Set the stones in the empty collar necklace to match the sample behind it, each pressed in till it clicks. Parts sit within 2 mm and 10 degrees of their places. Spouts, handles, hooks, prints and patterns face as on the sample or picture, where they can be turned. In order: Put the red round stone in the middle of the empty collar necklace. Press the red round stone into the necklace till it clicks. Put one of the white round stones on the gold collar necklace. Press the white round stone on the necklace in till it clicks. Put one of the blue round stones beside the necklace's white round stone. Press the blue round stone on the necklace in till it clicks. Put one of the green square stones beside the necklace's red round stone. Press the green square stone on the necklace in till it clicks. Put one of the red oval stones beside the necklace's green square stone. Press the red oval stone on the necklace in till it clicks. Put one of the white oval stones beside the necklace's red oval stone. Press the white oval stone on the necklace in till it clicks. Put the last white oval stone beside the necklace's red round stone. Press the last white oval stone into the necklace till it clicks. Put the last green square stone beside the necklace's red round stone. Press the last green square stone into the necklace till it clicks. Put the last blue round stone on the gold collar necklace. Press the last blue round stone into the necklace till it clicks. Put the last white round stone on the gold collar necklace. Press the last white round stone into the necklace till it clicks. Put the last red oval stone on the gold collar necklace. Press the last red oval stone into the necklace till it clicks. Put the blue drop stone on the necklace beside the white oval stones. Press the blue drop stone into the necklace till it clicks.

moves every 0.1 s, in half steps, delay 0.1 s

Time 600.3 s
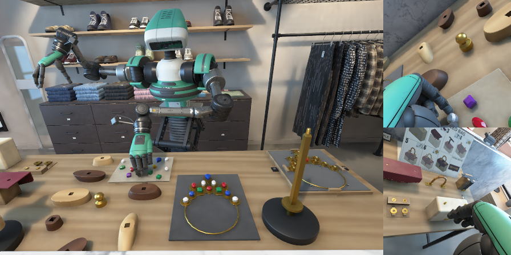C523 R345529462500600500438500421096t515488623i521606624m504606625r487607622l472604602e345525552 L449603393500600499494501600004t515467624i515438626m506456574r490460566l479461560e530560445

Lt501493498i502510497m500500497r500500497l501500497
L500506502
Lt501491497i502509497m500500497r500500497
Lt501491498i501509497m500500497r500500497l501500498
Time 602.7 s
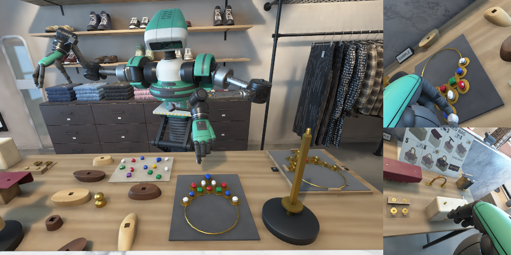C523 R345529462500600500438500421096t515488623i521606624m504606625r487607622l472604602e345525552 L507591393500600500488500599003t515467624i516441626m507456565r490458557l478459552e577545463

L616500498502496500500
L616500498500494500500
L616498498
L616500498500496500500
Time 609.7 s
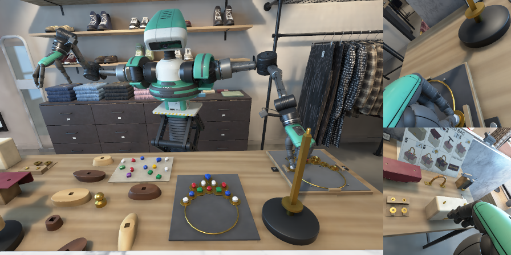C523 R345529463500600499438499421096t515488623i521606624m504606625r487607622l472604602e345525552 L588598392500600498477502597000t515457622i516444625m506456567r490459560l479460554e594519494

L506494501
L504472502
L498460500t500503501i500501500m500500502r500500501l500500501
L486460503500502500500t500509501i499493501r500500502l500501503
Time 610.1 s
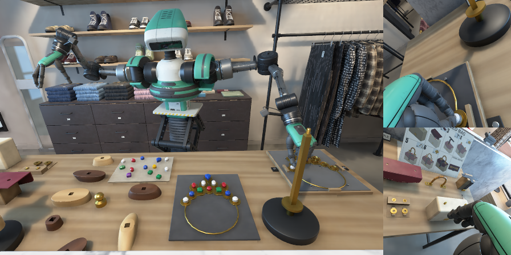C523 R346529461500600500438500421096t515488623i521606624m504606625r487607622l472604602e345525552 L589596392500600500477500597000t516458623i516446624m506456568r490459560l479460555e594518495

L466474505500506500500t500514501i499488501m500500502l500501504
L446490505500508500500i499489501m500500502r500500502l500501504
L422500505500512502500m500500502r500500502l500500502
L404502506500514502500m500500502r500500502
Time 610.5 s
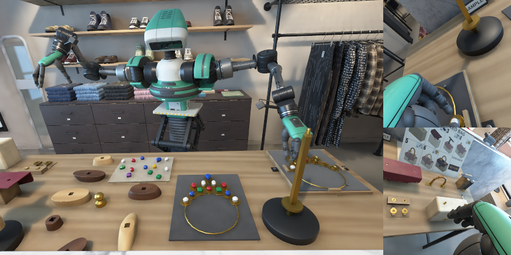C523 R345528462500600500438500421096t515488623i521606624m504606625r487607622l472604602e345525552 L583590393500600500480500598008t515470624i516436625m506456570r490459563l478461558e594516496

L392500509500516500500m500500502r500500502l501500501
L388500510500518500500t500501501m500500502
L386500510500518500500
L386500508502516500500m500500502r500501501
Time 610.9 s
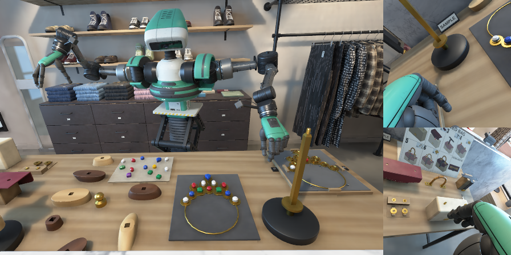C523 R345528462500600500438500421096t515488623i521606624m504606625r487607622l472604602e345525552 L562590394500600500491500600012t515472624i515434626m507456573r490459565l479461560e593518494

L388500508502516500500
L388500508500518500500
L388500510500518500500
L388498510500516500500
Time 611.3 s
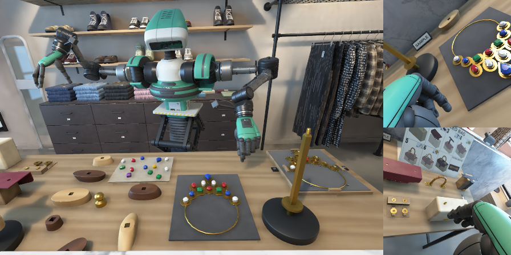C523 R346529462500600500438500421096t515488623i521606624m504606625r487607622l472604602e345525552 L539590396500600500502500600013t515473625i515434626m507456574r490460566l479461560e592525486

L388498510500516500500
L388500508500518500500
L386500508500518502500e461550441
L388500508500518502500e453546440
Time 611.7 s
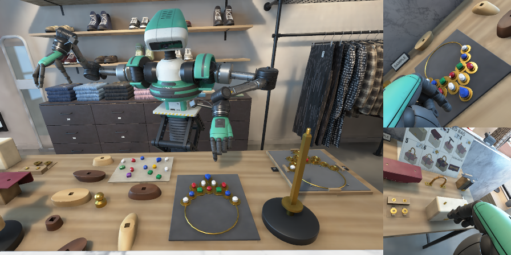C523 R345528462500600500438500421096t515488623i521606624m504606625r487607622l472604602e345525552 L516590397501600500514500599013t515473625i515434626m507456574r490460566l479461560e587536475

L388498510500518500500e446544438
L388500510500516500500
L388500510498516500500
L388498508498516500500
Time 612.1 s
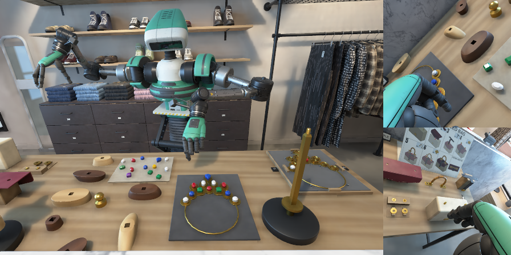C523 R345529462500600500438500421096t515488623i521606624m504606625r487607622l472604602e345525552 L494590399500600500526500597013t515473625i515434626m507456574r490460566l479461560e576546463

L388500510500518500500
L388500510500518500500
L392504509500516500500e420520461
L402510507498514500500e425514466
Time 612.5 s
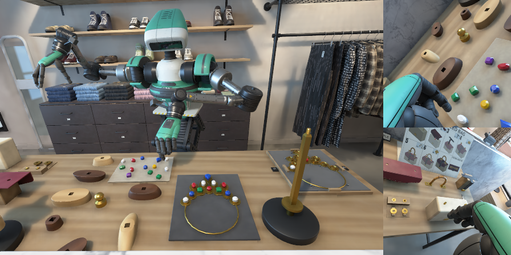C523 R345528462500600500438500421096t515488623i521606624m504606625r487607622l472604602e345525552 L471591401500600500537499593013t515473625i515434626m507456574r490460566l479461560e560553452

L422518507498512500500
L442526505500510502500
L466520503
L486516501
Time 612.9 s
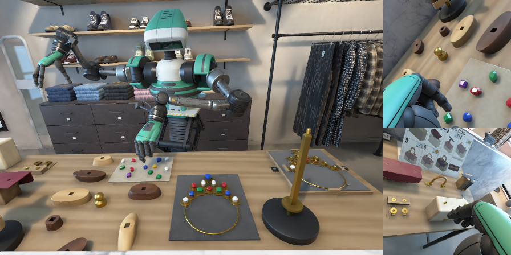C523 R345529462500600500438500421096t515488623i521606624m504606625r487607622l472604602e345525552 L454594402500600500545500589013t515473625i515434626m507456574r490460566l479461560e547556447

hold
L500502500
hold
hold
L500508500
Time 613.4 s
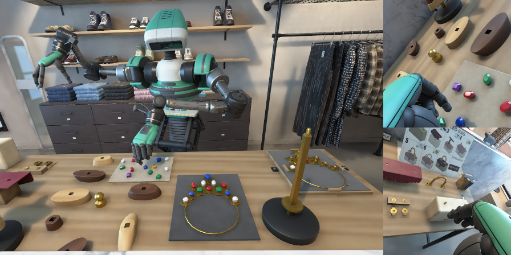C523 R345529462500600500438500421096t515488623i521606624m504606625r487607622l472604602e345525552 L452596402500600500546500589013t515473625i515434626m507456574r490460566l479461560e545557447

L502516500
L502524500
L502526498
L500524498
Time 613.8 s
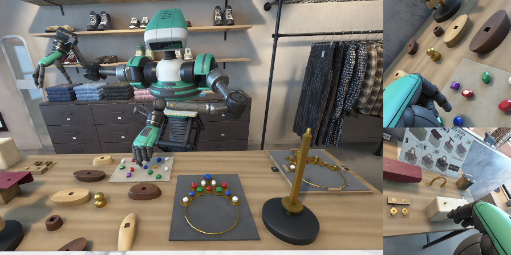C523 R345529462500600500438500421096t515488623i521606624m504606625r487607622l472604602e345525552 L452599402500600500546500589013t515473625i515434626m507456574r490460566l479461560e545558448

L500518500
L500512500
L500508500
L500504500
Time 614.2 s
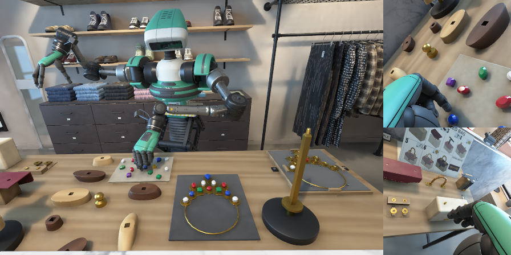C523 R345529462500600500438500421096t515488623i521606624m504606625r487607622l472604602e345525552 L452603402500600500546500589013t515473625i515434626m507456574r490460566l479461560e545560448

hold
Lt500496500i500503500
Lt500494500i500505500
hold
Lt500492499i501506500
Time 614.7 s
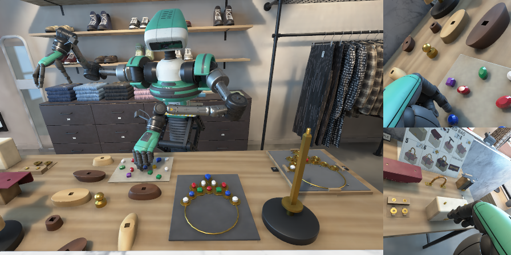C523 R345529462500600500438500421096t515488623i521606624m504606625r487607622l472604602e345525552 L452603402500600500546500589011t515472625i515436626m507456574r490460566l479461560e545560448

Lt500492499i501506500
Lt500493499i501506500
Lt500497499i500503499
Lt501492497i501506497m500500498r500499498l500500498
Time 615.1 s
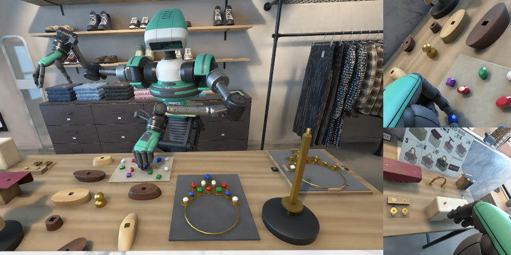C523 R345529462500600500438500421096t515488623i521606624m504606625r487607622l472604602e345525552 L452603402499600500546500589004t515468625i516441626m507456575r490460566l479461560e545560448

Lt501491497i501507497m500500497r500500497
Lt501490497i501509497l501500497
Lm500500497r500500497
Lm500500497r500500497l501499497
